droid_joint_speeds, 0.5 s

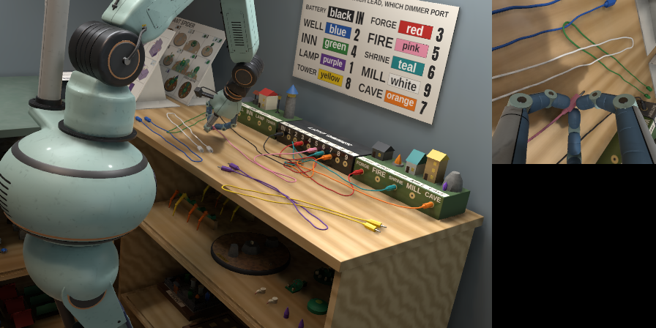R joints -16 41 111 -112 -36 100, 423 274 37, -4 57 -82, 83 48 29, 11, tips 0 -15 132, 10 6 132, -12 7 133. Torso joints 311. Base. Camera -437 -1158 539, 54 77 -34, 84 -54 11

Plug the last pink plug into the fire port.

[0.07, -0.14, 0.05, -0.11, -0.05, 0.12, 1.00, 0.000, 0.000, 0.000, 0.000, 0.000, 0.000, 0.000, 0.000, 0.000, 0.000, 0.000, 0.000, 0.000]
